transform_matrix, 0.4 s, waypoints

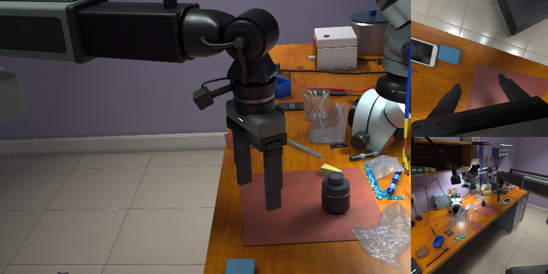R 328 -620 862, -1 0 -100, 24 97 0, 84. Camera -205 -1208 1327, 54 73 -42, 78 -62 -9
matrix: -0.970 0.244 -0.005 0.328 0.244 0.970 0.005 -0.620 0.006 0.004 -1.000 0.862; gripper: 0.084

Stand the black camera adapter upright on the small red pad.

matrix: -0.900 0.436 0.004 0.487 0.436 0.900 0.006 -0.651 -0.001 0.007 -1.000 0.862
